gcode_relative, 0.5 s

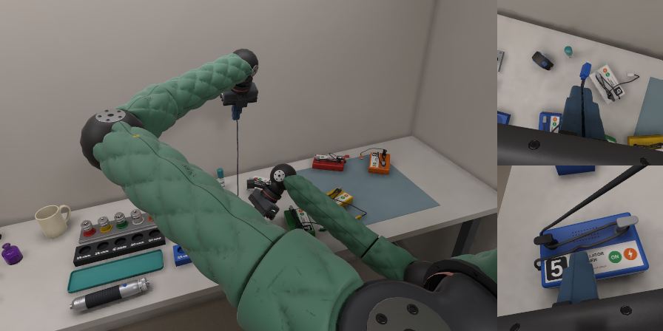R 793 243 43, -13 69 -71, 98 18 0, 0. L 991 201 360, 38 11 -92, 6 -99 -9, 1. Camera -66 406 845, 82 -18 -54, -26 -96 -8

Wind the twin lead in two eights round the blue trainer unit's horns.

T1 G91 G1 X0.0 Y0.0 Z0.0 A0.0 B0.0 C0.0 S0.4
T2 G91 G1 X53.4 Y-33.0 Z-96.5 A-1.7 B-2.0 C0.7 S0.4
